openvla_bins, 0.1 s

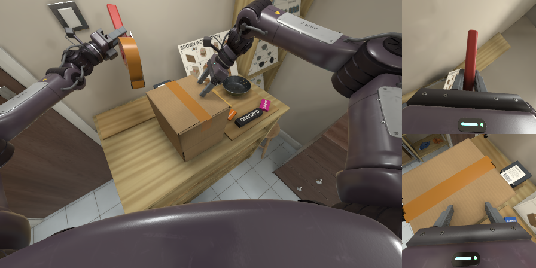R 3 -197 565, -60 50 63, -11 -83 55, 75. L -314 -405 539, 58 -75 31, 49 2 -87, 22. Base. Head -6 56. Camera 1424, 0 -56 -83

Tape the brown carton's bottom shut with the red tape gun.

128 128 128 128 128 128 173 125 139 139 127 112 147 0 128 128 128 128 128
